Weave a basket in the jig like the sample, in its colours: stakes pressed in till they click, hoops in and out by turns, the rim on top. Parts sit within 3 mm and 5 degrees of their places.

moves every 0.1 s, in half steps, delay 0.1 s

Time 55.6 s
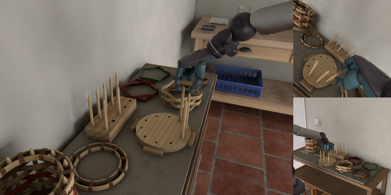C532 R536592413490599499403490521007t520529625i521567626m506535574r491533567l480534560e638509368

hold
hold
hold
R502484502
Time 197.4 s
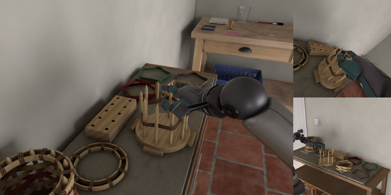C532 R528595376487595529461468586000t553585580i527643597m506536570r482645597l485536560e607594286

R542492527498452500500
R538496531500454500500
R537498533502454500500
R535500534502452500500e538388515
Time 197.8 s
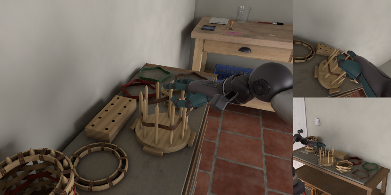C532 R534594380479595522438469572000t553585580i527643597m506536570r482645597l485536560e614585285

R535500536500452500500e530382526
R533500538500452500500
R531500538500454502500
R529500538502452502500
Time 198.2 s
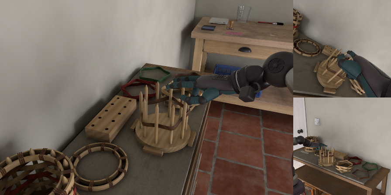C532 R540594386473595514418469549000t553585580i527643597m506536570r482645597l485536560e620559291

R529502538502452502500
R526504541502452502500
R522506544500452502500
R518508546501452504500
